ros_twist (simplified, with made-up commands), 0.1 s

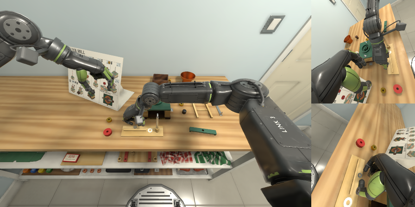R 402 100 40, -3 -12 -99, 22 97 -12, 13, tips 17 27 106, 17 66 108, 7 44 74, -9 40 66, -21 39 59. L 430 211 243, 0 -1 -100, -43 90 0, 44, tips 15 -17 124, 24 -76 125, 7 -77 126, -10 -40 66, -21 -39 59. Base. Head 0 46. Camera 104 2 501, 70 0 -72, 0 -100 0

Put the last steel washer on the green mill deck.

right_twist: {linear: {x: 0.024, y: 0.017, z: -0.002}, angular: {x: 0.21, y: 0.24, z: 0.57}}
right_gripper: {position: 0.009}
right_thumb: {thumb_x: 0.000, thumb_y: 0.000, thumb_z: 0.000}
right_index: {index_x: 0.000, index_y: 0.013, index_z: 0.006}
right_middle: {middle_x: 0.000, middle_y: 0.000, middle_z: 0.000}
right_ring: {ring_x: 0.000, ring_y: 0.000, ring_z: 0.000}
right_little: {little_x: 0.000, little_y: 0.000, little_z: 0.000}
left_twist: {linear: {x: 0.000, y: 0.000, z: 0.000}, angular: {x: 0.00, y: 0.00, z: 0.00}}
left_gripper: {position: 0.044}
left_thumb: {thumb_x: 0.000, thumb_y: 0.000, thumb_z: 0.000}
left_index: {index_x: 0.000, index_y: 0.000, index_z: 0.000}
left_middle: {middle_x: 0.000, middle_y: 0.000, middle_z: 0.000}
left_ring: {ring_x: 0.000, ring_y: 0.000, ring_z: 0.000}
left_little: {little_x: 0.000, little_y: 0.000, little_z: 0.000}
cmd_vel: {linear: {x: 0.000, y: 0.000}, angular: {z: 0.00}}
head: {pan: 0.00, tilt: 0.00}
